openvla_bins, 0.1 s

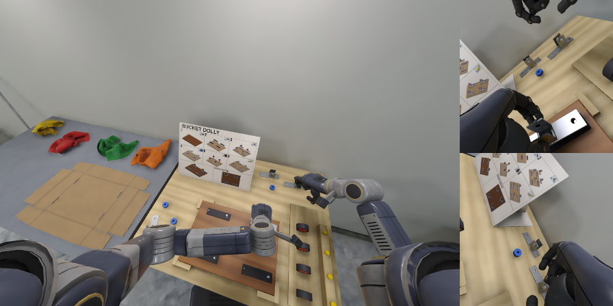R 307 169 646, -1 66 75, -42 -68 60, 26, tips 16 18 107, 16 75 107, 7 44 74, -10 40 66, -21 39 59. L 136 286 645, 0 64 76, -28 73 -62, 29, tips 15 -24 124, 24 -69 126, 6 -68 125, -10 -42 56, -22 -42 51. Base. Head 0 49. Camera 758, 0 -66 -75

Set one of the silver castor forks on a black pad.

128 128 128 128 128 128 71 128 128 128 128 128 128 128 128 128 128 128 128 128 128 128 128 128 128 128 128 127 39 128 128 128 128 128 128 128 128 128 128 128 128 128 128 128 128 128 128 128 128
